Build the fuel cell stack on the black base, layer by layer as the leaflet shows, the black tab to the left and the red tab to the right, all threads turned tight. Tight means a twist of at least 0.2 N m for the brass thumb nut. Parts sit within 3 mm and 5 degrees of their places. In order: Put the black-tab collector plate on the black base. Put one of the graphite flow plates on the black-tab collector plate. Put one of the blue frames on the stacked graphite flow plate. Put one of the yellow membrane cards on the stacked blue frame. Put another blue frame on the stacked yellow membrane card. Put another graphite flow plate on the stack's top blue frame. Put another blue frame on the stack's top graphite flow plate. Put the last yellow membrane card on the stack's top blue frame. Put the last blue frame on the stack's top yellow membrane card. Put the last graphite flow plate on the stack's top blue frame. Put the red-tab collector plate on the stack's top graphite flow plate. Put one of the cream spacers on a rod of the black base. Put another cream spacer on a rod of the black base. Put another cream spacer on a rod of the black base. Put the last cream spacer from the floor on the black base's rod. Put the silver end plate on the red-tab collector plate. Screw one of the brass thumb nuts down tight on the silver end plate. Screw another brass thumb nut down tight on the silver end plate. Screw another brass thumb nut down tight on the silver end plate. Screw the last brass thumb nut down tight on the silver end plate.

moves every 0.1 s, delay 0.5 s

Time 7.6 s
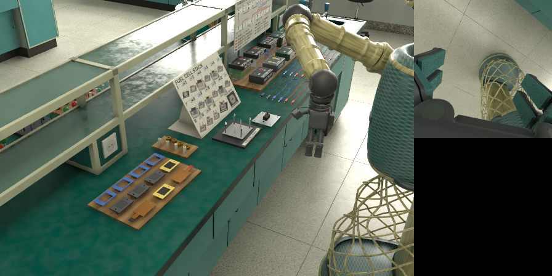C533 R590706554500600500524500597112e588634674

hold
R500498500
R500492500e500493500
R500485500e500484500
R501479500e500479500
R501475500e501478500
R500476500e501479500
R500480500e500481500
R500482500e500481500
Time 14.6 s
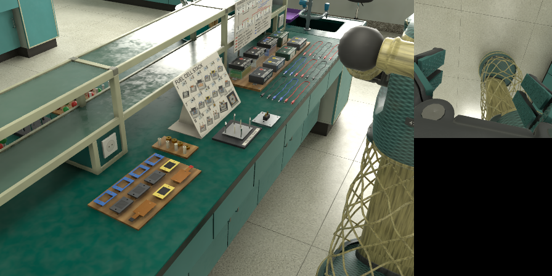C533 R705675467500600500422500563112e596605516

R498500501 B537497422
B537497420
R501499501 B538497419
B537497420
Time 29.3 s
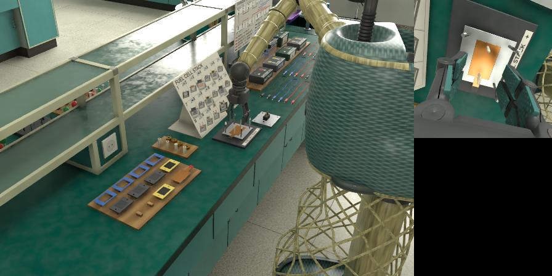C533 R535753690500600499587500451060e607629761

R462500461
R462500460500501501500
R462499461
R462499461499501501500
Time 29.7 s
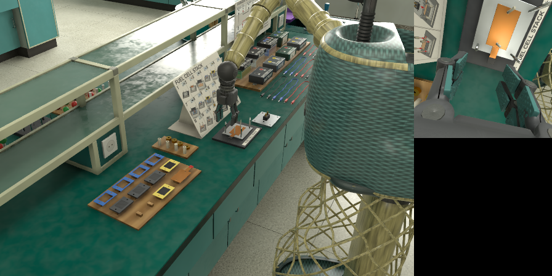C533 R520749675501600500587500451060e582620750

R463500462
R462500462
R462500461
R462499461500501501500
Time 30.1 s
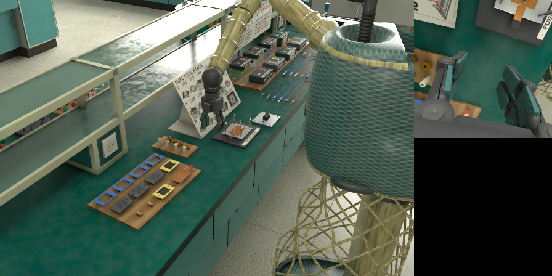C533 R504749658501600501586500450060e558618736

R463499462
R463500463
R463501462
R462501462499501501500
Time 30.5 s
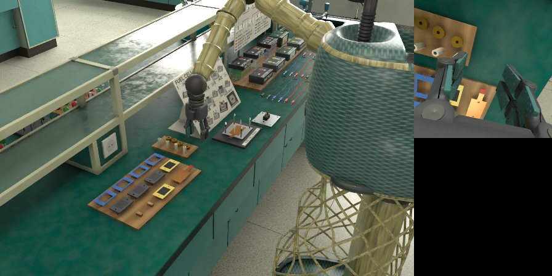C533 R487749641501600500586500449060e541619721

R463503462
R464508463
R469520468
R475529475500501501500
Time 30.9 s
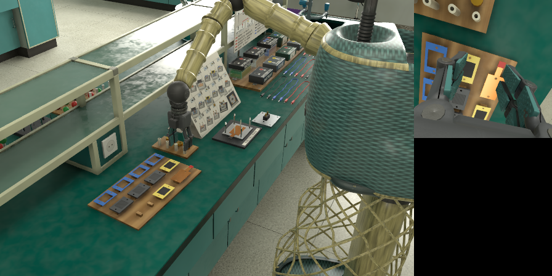C533 R471748624500600501585500448060e527622705

R486531487
R496526497
R501514500
hold
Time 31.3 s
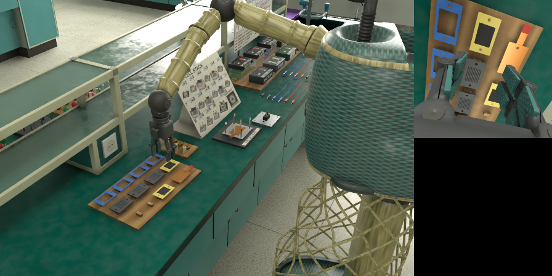C533 R454750607500600500585500447060e516628689

R500500501
hold
hold
hold
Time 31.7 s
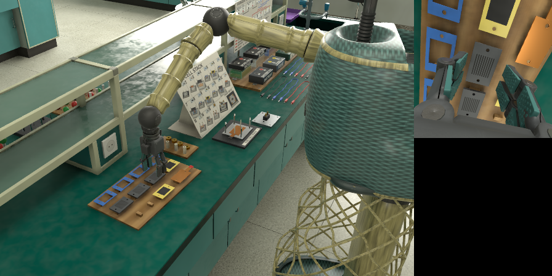C533 R447763600501600500585500447060e510639680

hold
R500500500
hold
hold
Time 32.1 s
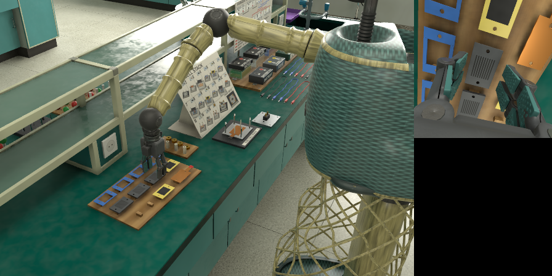C533 R447764600500600500585500447060e510639680

hold
R500507500
R500513500
R500515500
R500511500
R500507500
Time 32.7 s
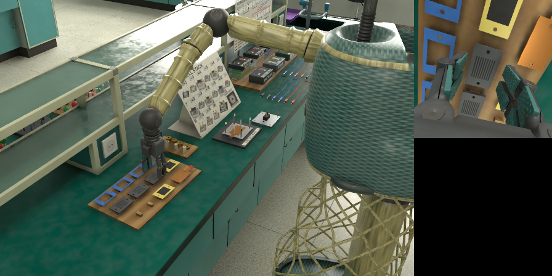C533 R447764601500600500585500447060e510639680

hold
R500501500
R500500500500500500485
hold
